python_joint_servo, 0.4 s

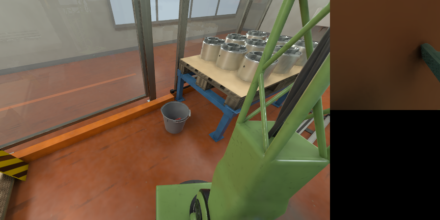R joints 4 8 74 -19 -99 42, 582 44 1549, -27 35 90, -56 70 -44, 104. Torso joints 164. Base. Head -3 44. Camera 23 191 1089, 72 -4 -69, -5 -100 0
arm.servo_j([0.068, 0.134, 1.297, -0.338, -1.732, 0.739])
arm.gripper.move(0.104)
torso.move(0.164)
base.move(0.000, 0.000, 0.000)
head.move(-0.053, 0.767)

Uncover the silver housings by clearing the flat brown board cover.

arm.servo_j([0.069, 0.133, 1.295, -0.333, -1.729, 0.740])
torso.move(0.165)
base.move(-0.003, 0.006, 0.051)
head.move(-0.052, 0.768)
